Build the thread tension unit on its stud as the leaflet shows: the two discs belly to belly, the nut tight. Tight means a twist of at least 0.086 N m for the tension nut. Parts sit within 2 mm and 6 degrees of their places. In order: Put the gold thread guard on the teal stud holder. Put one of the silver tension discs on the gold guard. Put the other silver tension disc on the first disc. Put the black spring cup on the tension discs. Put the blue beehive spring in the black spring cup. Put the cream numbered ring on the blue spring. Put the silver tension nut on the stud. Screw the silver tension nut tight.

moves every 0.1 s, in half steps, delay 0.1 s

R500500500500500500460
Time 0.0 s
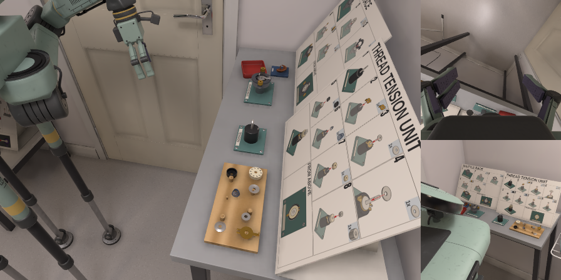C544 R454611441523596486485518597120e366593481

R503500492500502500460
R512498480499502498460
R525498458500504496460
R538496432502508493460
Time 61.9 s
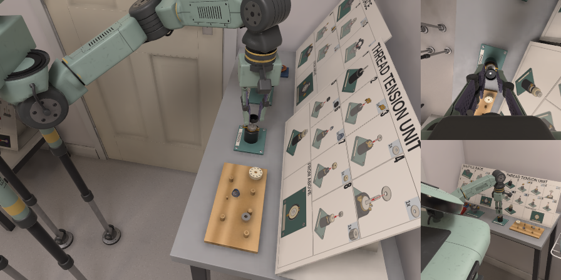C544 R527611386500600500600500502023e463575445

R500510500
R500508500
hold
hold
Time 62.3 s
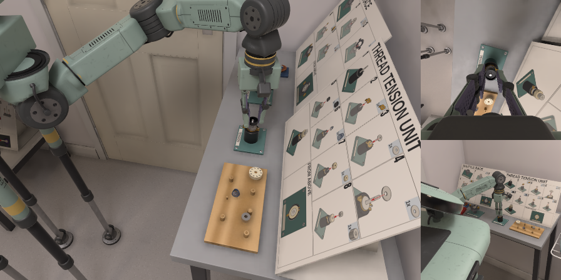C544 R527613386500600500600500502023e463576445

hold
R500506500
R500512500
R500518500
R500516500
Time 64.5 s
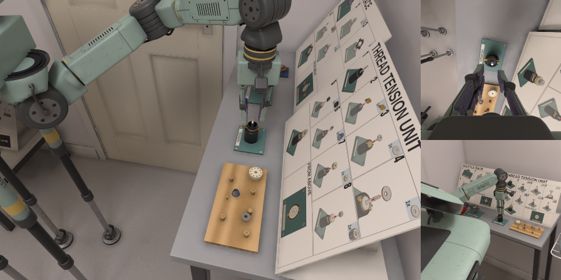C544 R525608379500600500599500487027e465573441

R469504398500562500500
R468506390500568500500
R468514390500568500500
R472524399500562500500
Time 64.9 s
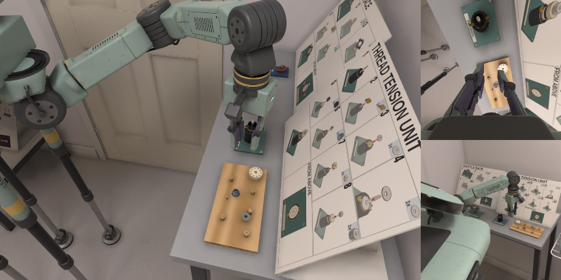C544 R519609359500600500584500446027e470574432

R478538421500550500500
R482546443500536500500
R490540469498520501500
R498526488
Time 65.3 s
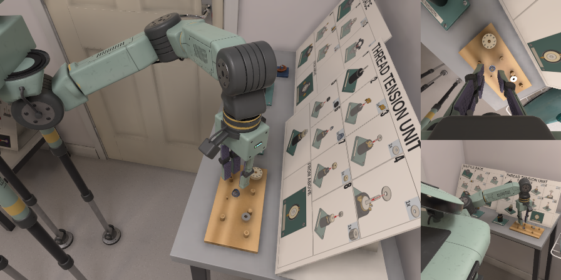C544 R515617343500600501562500421027e476579422

hold
R500504500
R500500500500500500500
hold
R500500500500500500497
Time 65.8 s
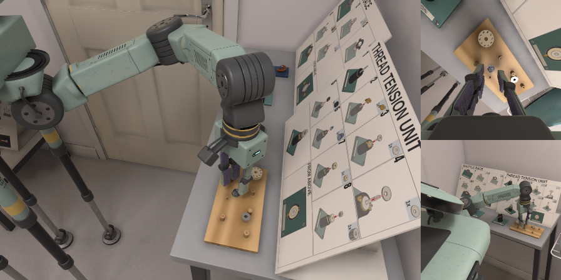C544 R515620342500600500561500421027e477581421

R501504502500502500500
R500512500
R500522500500502500500
R500528500500504500500
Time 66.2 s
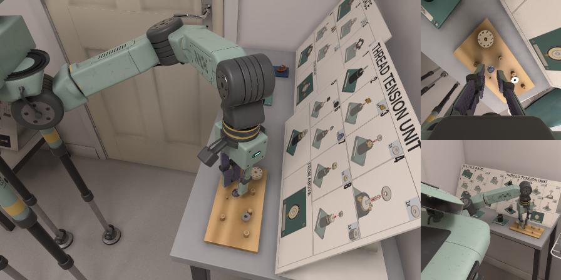C544 R515622342500600500560500420024e477582422

R500524500500504500500
R502518499
hold
hold
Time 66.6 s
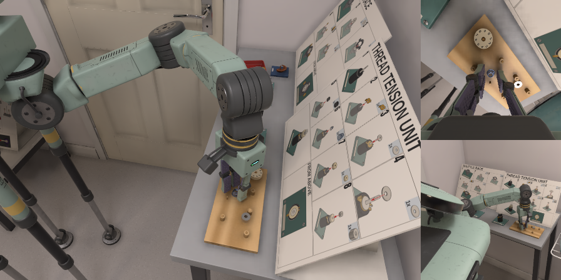C544 R515626342500600500558500419024e477584422

hold
R500500500500502500487
hold
R500500500500500500500
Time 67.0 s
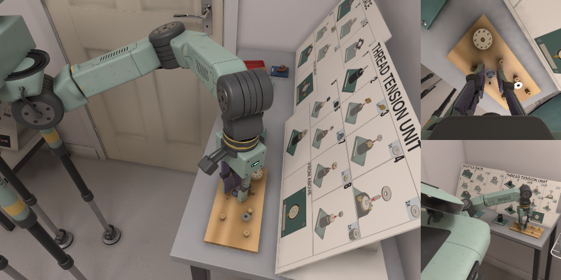C544 R515626342500600500557500418023e477584422

hold
hold
hold
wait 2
R498488501
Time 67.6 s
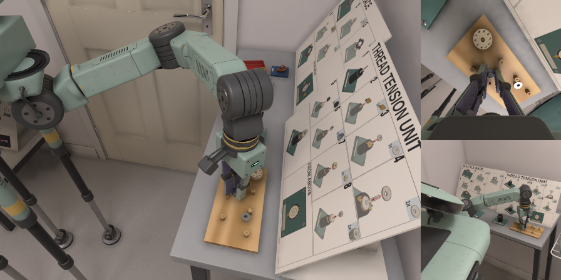C544 R515626342500600500558500418014e477584422

R499474503
R501452504
R504434509
R509432529
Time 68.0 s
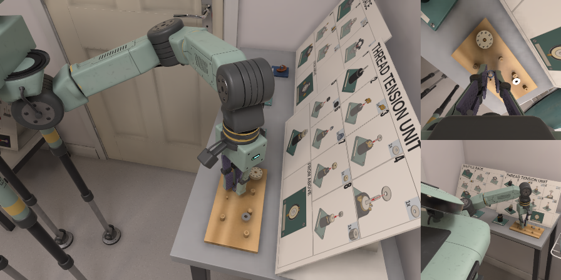C544 R515620343500600500558500418014e477581422

R514442553
R523462583
R529484604e471490563
R535494617e462484568
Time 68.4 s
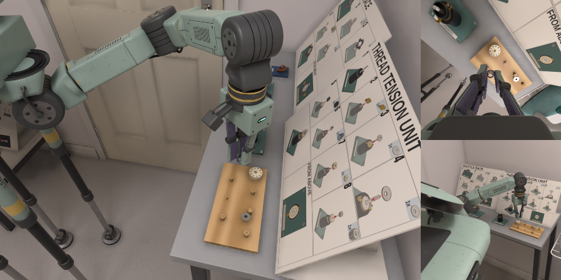C544 R518608354500600500558500418014e473576427

R534498617e464492563
R529502603
R523506581
R516508552
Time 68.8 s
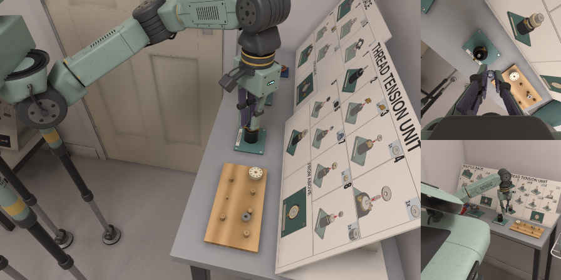C544 R525607378500600500558500418014e466575441

R508510527
R504508509
R501504502
hold
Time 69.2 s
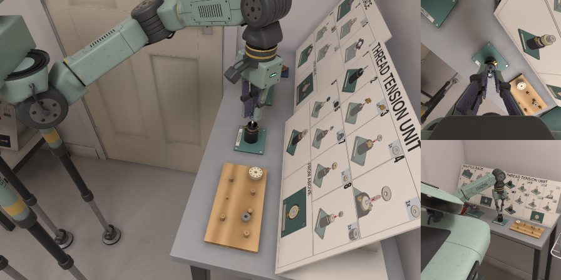C544 R527609386500600500558500418014e464576444

hold
R500502500
R500504500
R500508500
R500510500
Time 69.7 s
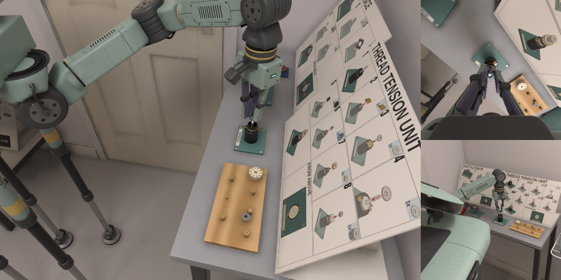C544 R527610386500600500558500418014e464577444

R500510500
R500510500
R500510500
R500510500
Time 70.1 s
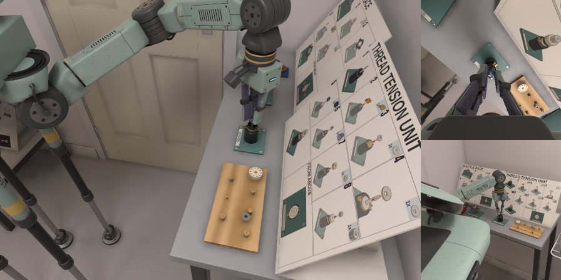C544 R527612386500600500558500418014e464577445

R500510500
R500510500
R500510500
hold
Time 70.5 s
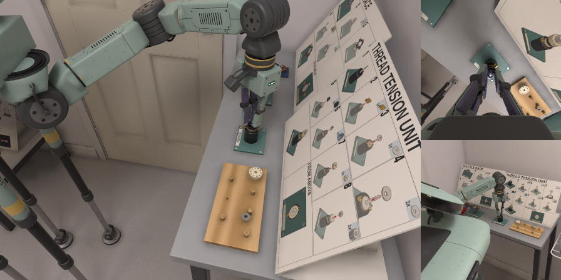C544 R527614386500600500558500418014e464579446

R500502500
hold
hold
R500500500500500500508
hold
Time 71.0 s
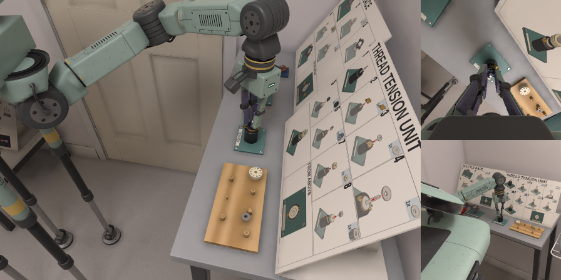C544 R527615386500600500558500418014e464579446

hold
hold
hold
hold
R500490500
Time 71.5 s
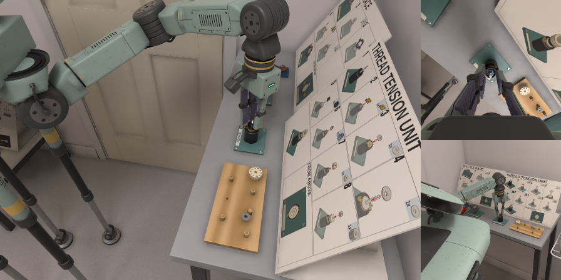C544 R527615386500600500558500418022e464579446

R500480500
R499470498
R500466494500500500519
R501476480
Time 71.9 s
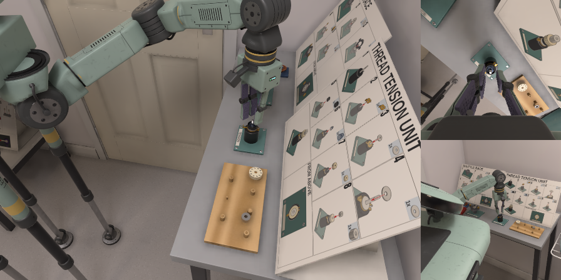C544 R527610386500600500558500418022e464577445

R500492461
R499500436
R498506417
R498516405
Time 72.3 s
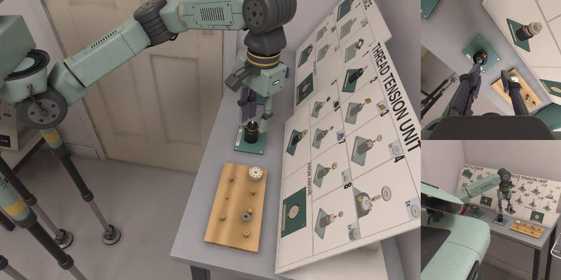C544 R527608375500600500558500418041e467575439

R499526408
R498540423
R499546447
R500540472
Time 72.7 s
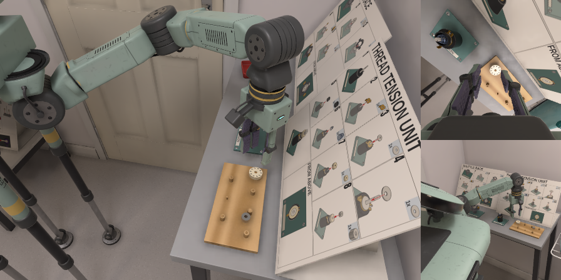C544 R527615357500600501558501418041e473576427

R500524489
R499510498
hold
hold
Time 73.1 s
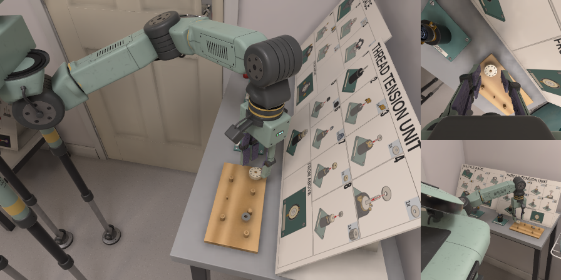C544 R527620354500600500558500418041e475579425

R500500500
R500502500500500500497
R500512500
R500520500
R500524500
